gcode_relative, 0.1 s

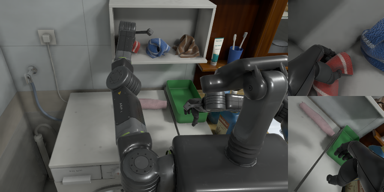R 441 -29 134, 10 2 -100, 98 19 10, 60, tips 15 9 124, 21 84 125, 4 85 125, -13 84 122, -27 86 110. L 797 242 331, 35 0 -94, -94 0 -35, 28, tips 16 -35 123, 21 -94 127, 4 -63 126, -12 -74 121, -28 -73 110. Base. Camera -301 249 786, 81 -7 -58, -6 -100 3

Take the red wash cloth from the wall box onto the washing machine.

T1 G91 G1 X0.0 Y0.0 Z0.0 A0.0 B0.0 C0.0 S59.9
T2 G91 G1 X-0.3 Y0.1 Z-0.1 A0.0 B0.0 C0.0 S9.0
